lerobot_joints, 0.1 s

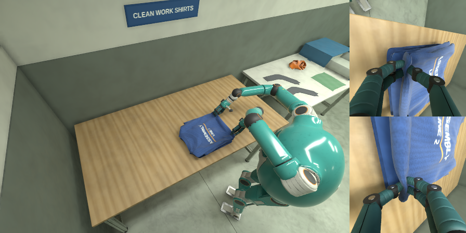R joints 54 68 -47 102 87 -51 -21, 529 -208 96, 34 50 -80, 40 69 60, 2, tips 0 -16 144, 12 3 146, -12 2 147. L joints 119 -8 -102 77 -85 93 164, 347 -105 94, 35 49 -80, 41 69 60, 2, tips 0 5 145, 12 -13 146, -12 -13 145. Torso joints 475. Base. Camera 386 739 1099, 31 -57 -76, -85 -52 4
{"right_j1.pos": 53.6, "right_j2.pos": 68.4, "right_j3.pos": -47.5, "right_j4.pos": 102.0, "right_j5.pos": 87.2, "right_j6.pos": -51.2, "right_j7.pos": -20.9, "right_grip.pos": 1, "right_thumb_x.pos": 0.0, "right_thumb_y.pos": -16.3, "right_thumb_z.pos": 144.4, "right_index_x.pos": 11.5, "right_index_y.pos": 2.9, "right_index_z.pos": 146.3, "right_middle_x.pos": -11.5, "right_middle_y.pos": 2.3, "right_middle_z.pos": 146.7, "left_j1.pos": 119.5, "left_j2.pos": -8.0, "left_j3.pos": -102.1, "left_j4.pos": 77.0, "left_j5.pos": -84.6, "left_j6.pos": 92.8, "left_j7.pos": 163.6, "left_grip.pos": 1, "left_thumb_x.pos": 0.0, "left_thumb_y.pos": 5.5, "left_thumb_z.pos": 144.5, "left_index_x.pos": 11.5, "left_index_y.pos": -13.0, "left_index_z.pos": 145.7, "left_middle_x.pos": -11.5, "left_middle_y.pos": -13.4, "left_middle_z.pos": 145.5, "t1.pos": 475.1, "forward.pos": 0.0, "left.pos": 0.0, "turn_left.pos": 0.0}

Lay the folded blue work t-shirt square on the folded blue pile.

{"right_j1.pos": 53.2, "right_j2.pos": 68.5, "right_j3.pos": -47.3, "right_j4.pos": 102.0, "right_j5.pos": 87.5, "right_j6.pos": -50.8, "right_j7.pos": -21.3, "right_grip.pos": 0, "right_thumb_x.pos": 0.0, "right_thumb_y.pos": 11.0, "right_thumb_z.pos": 130.2, "right_index_x.pos": 11.5, "right_index_y.pos": -17.8, "right_index_z.pos": 134.1, "right_middle_x.pos": -11.5, "right_middle_y.pos": -19.8, "right_middle_z.pos": 133.6, "left_j1.pos": 119.5, "left_j2.pos": -8.0, "left_j3.pos": -102.0, "left_j4.pos": 77.1, "left_j5.pos": -84.6, "left_j6.pos": 92.8, "left_j7.pos": 163.8, "left_grip.pos": 0, "left_thumb_x.pos": 0.0, "left_thumb_y.pos": -18.8, "left_thumb_z.pos": 128.2, "left_index_x.pos": 11.5, "left_index_y.pos": 7.3, "left_index_z.pos": 136.7, "left_middle_x.pos": -11.5, "left_middle_y.pos": 5.4, "left_middle_z.pos": 137.3, "t1.pos": 475.0, "forward.pos": 0.1, "left.pos": 0.0, "turn_left.pos": 0.0}
